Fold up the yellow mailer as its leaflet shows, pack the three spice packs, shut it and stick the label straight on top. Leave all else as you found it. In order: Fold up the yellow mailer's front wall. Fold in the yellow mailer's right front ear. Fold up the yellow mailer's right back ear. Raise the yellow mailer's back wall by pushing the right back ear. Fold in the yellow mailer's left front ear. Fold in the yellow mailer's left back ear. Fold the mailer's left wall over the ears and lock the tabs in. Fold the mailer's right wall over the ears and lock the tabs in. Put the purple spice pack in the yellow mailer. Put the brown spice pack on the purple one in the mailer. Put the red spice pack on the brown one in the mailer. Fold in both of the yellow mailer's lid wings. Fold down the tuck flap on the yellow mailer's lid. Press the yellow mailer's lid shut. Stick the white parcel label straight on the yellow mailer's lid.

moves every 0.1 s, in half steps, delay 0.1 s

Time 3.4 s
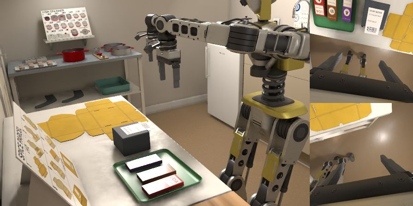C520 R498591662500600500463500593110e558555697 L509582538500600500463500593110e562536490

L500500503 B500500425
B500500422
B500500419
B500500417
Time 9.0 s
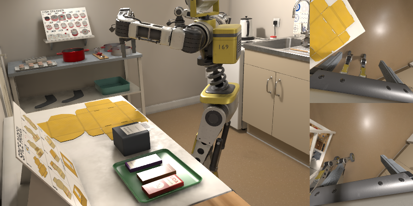C520 R533591779500600500535500594110e601554765 L458582679500600500535500594110e466536608

B518502582
B517501580
B517501577
R501500502 B516501574
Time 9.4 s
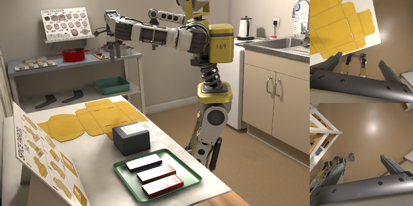C520 R491591767500600500510500599110e561554771 L444582652500600500510500599110e469536585

B515501569
B514501564
L501498502 B513501558
R501500502 B512501552
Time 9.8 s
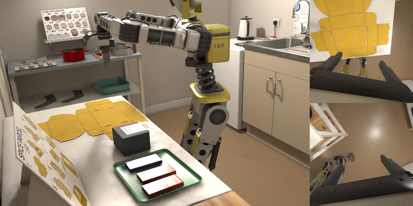C520 R460591750500600500489500599110e527554768 L437582628500600500489500599110e476536567

B510500544
L501500502 B508500537
B506500529
R501500502 L500500503 B504500521
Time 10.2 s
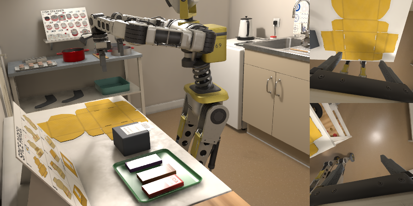C520 R441591736500600500476500597110e505554763 L436582611500600500476500597110e482536556

B503500512
R503500503
hold
hold
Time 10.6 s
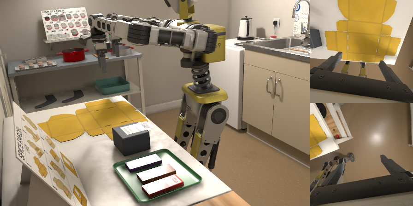C520 R436591731500600500472500596110e499555760 L435582606500600500472500596110e484536554

hold
hold
R482514481502490522500
R462528459501478546500e525532506 Le498500501
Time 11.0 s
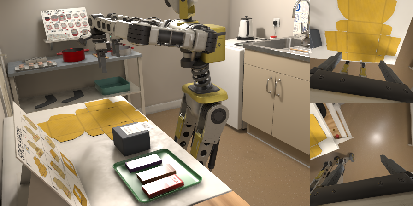C520 R436591731500600500472500596110e499555761 L436582607500600500472500596110e484536554

R446532430500466564500e532544505
R439528405499460578500e539552504
R444522389497458585500e544550503
R451514382494460585500e537544501 L503500500500500500496
